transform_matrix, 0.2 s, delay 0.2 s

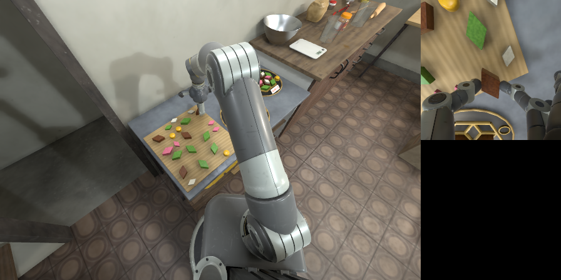R 664 267 73, 5 1 -100, 95 30 5, 31, tips 0 -29 176, 30 115 165, 0 25 178, -30 113 166. Camera 9 162 784, 53 4 -84, 7 -100 0
matrix: -0.302 0.952 0.051 0.664 0.953 0.301 0.014 0.267 -0.002 0.053 -0.999 0.073; gripper: 0.031; thumb: 0.000 -0.029 0.176; index: 0.030 0.115 0.165; middle: 0.000 0.025 0.178; ring: -0.030 0.113 0.166

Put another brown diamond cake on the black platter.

matrix: -0.158 0.986 0.047 0.678 0.987 0.158 0.006 0.177 -0.002 0.048 -0.999 0.103; gripper: 0.017; thumb: 0.000 -0.027 0.175; index: 0.030 0.114 0.166; middle: 0.000 0.020 0.176; ring: -0.030 0.114 0.166
